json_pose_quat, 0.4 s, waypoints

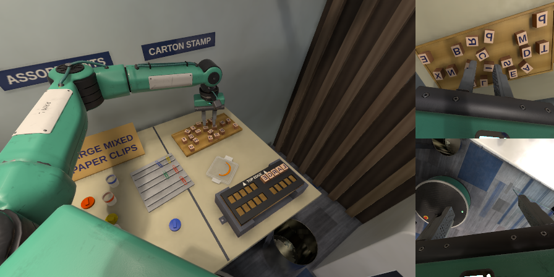R 346 -531 307, 0 0 -100, 0 -100 0, 110. L 663 235 75, -1 -1 -100, -47 88 -1, 28. Base. Head 22 45. Camera 129 29 559, 65 26 -71, 37 -93 0
{"right": {"position": [0.346, -0.531, 0.307], "rotation": [0.001, -1.000, 0.000, 0.001], "gripper": 0.110}, "left": {"position": [0.663, 0.235, 0.075], "rotation": [0.005, 0.243, -0.970, 0.004], "gripper": 0.028}, "base": [0.000, 0.000, 0.000], "head": [0.377, 0.792]}

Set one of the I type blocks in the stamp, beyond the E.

{"right": {"rotation": [0.001, -1.000, 0.000, 0.000]}, "left": {"position": [0.675, 0.255, 0.050], "rotation": [0.001, 0.285, -0.959, 0.003]}, "head": [0.374, 0.792]}
